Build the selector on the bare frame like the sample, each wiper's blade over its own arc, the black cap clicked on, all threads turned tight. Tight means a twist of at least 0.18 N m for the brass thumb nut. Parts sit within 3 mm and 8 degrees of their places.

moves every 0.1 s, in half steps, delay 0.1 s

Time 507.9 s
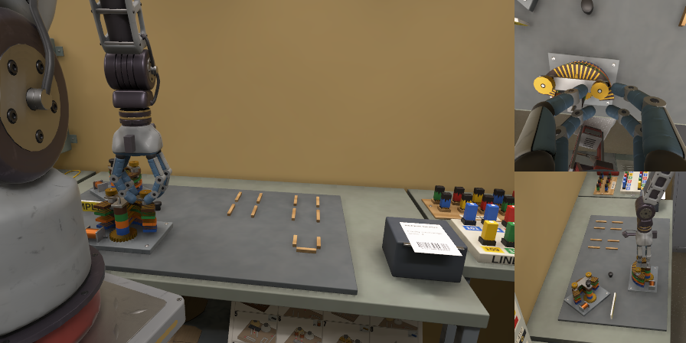C518 R442565425499600501600501497034t518475646i518524647m482518645r482483645e443419380

R500498500
R500484500m500502500r500498501
R501470502t500501500
R497468518
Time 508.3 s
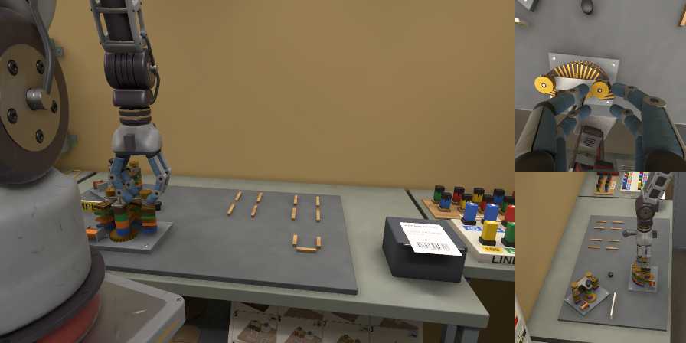C518 R442562425499600501600501497031t518476646i518524647m482523646r482477646e443417378

R495476541
R491490568
R491506586
R490522585
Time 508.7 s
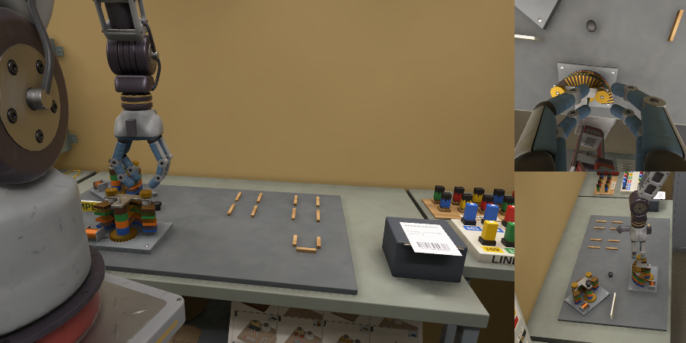C518 R441558433499600501600501497030t518477646i518523647m482523646r482477647e443418379

R492532569499500498500
R493552559
R493570559
R494566546
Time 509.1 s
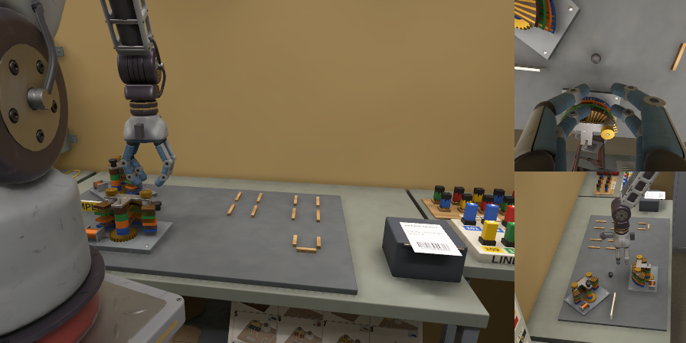C518 R439565449500600500600500497030t518477646i518523647m482523646r482477647e441428392

R497548533
R497528518
R499514510
hold
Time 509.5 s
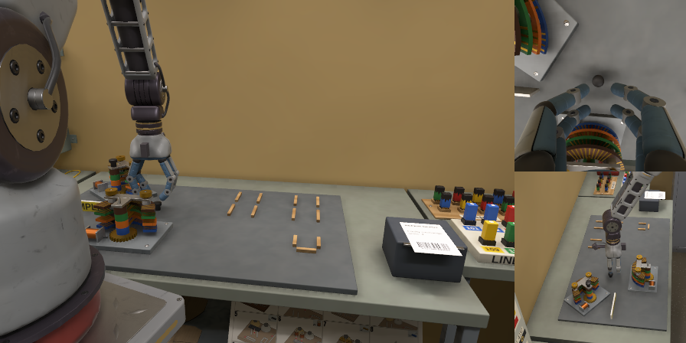C518 R438577457500600500600500497030t518477646i518523647m482523646r482477647e441439401

hold
hold
R498518501
R496536500
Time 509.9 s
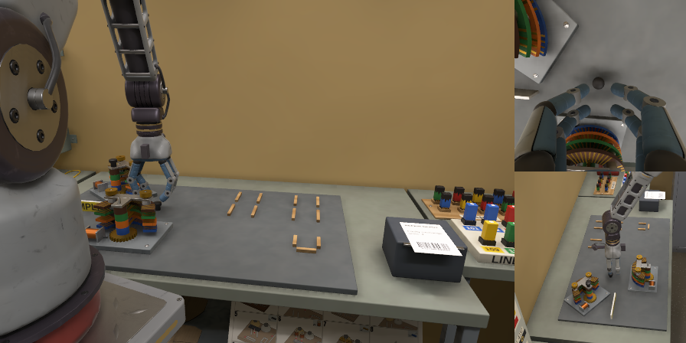C518 R438578458500600500600500497030t518477646i518523647m482523646r482477647e440440402

R497538499
R500526500
R500514500
hold
